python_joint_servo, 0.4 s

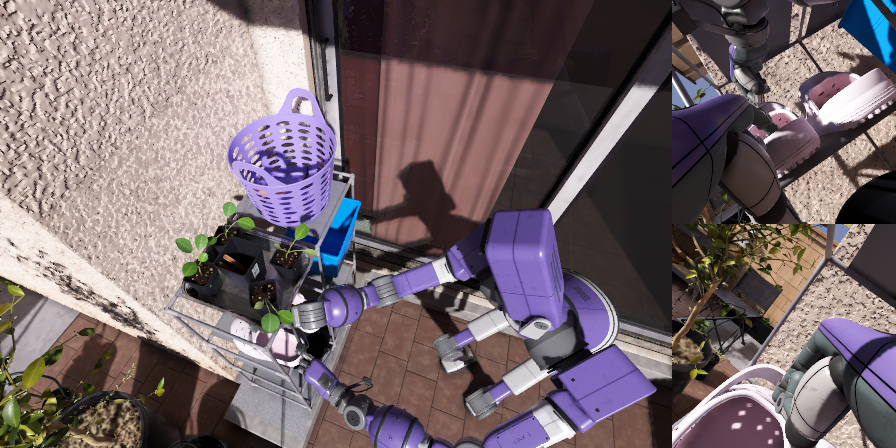R joints 93 17 -14 77 -13 -72 34, 782 -318 823, 41 -23 -88, 77 -44 47, 0, tips 22 44 80, 17 47 124, 6 43 75, -10 40 66. L joints 107 8 -87 59 27 11 43, 682 -198 724, 37 -67 -65, -31 57 -76, 70, tips 16 25 118, 21 -87 125, 6 -34 76, -9 -33 67. Torso joints 193. Camera 654 128 1826, -20 -56 -80, -92 40 -5
right.servo_j([1.624, 0.290, -0.241, 1.343, -0.220, -1.258, 0.595])
right.gripper.move(0.000)
right.move_thumb(0.022, 0.044, 0.080)
right.move_index(0.017, 0.047, 0.124)
right.move_middle(0.006, 0.043, 0.075)
right.move_ring(-0.010, 0.040, 0.066)
left.servo_j([1.873, 0.134, -1.522, 1.036, 0.468, 0.197, 0.743])
left.gripper.move(0.070)
left.move_thumb(0.016, 0.025, 0.118)
left.move_index(0.021, -0.087, 0.125)
left.move_middle(0.006, -0.034, 0.076)
left.move_ring(-0.009, -0.033, 0.067)
torso.move(0.193)

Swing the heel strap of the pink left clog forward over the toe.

right.servo_j([1.653, 0.290, -0.231, 1.248, -0.207, -1.206, 0.595])
right.move_index(0.016, 0.055, 0.126)
right.move_ring(-0.010, 0.040, 0.067)
left.servo_j([1.863, 0.137, -1.520, 1.032, 0.464, 0.212, 0.735])
left.gripper.move(0.056)
left.move_thumb(0.015, 0.025, 0.118)
left.move_index(0.021, -0.076, 0.125)
left.move_ring(-0.010, -0.033, 0.067)
